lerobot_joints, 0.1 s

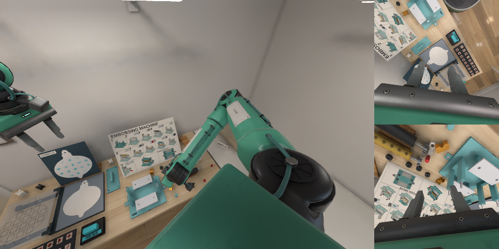R joints 77 49 -125 131 18 -73 82, 441 -224 182, 52 -5 -85, -33 91 -26, 54. L joints 108 23 -94 89 -73 93 -89, 605 61 534, 0 0 -100, -44 90 0, 47. Torso joints 862. Base. Camera 118 -59 841, 54 -52 -66, -69 -73 0
{"right_j1.pos": 77.2, "right_j2.pos": 49.3, "right_j3.pos": -125.0, "right_j4.pos": 131.3, "right_j5.pos": 18.0, "right_j6.pos": -73.3, "right_j7.pos": 82.2, "right_grip.pos": 49, "left_j1.pos": 108.3, "left_j2.pos": 23.2, "left_j3.pos": -94.4, "left_j4.pos": 88.6, "left_j5.pos": -73.4, "left_j6.pos": 93.1, "left_j7.pos": -88.7, "left_grip.pos": 43, "t1.pos": 861.8, "forward.pos": 0.0, "left.pos": 0.0, "turn_left.pos": 0.0}

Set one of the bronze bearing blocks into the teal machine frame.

{"right_j1.pos": 67.0, "right_j2.pos": 51.5, "right_j3.pos": -124.8, "right_j4.pos": 126.5, "right_j5.pos": 0.2, "right_j6.pos": -68.5, "right_j7.pos": 80.3, "right_grip.pos": 49, "left_j1.pos": 108.1, "left_j2.pos": 23.2, "left_j3.pos": -94.5, "left_j4.pos": 88.7, "left_j5.pos": -73.5, "left_j6.pos": 93.0, "left_j7.pos": -88.7, "left_grip.pos": 43, "t1.pos": 862.8, "forward.pos": 0.0, "left.pos": -0.1, "turn_left.pos": 0.0}
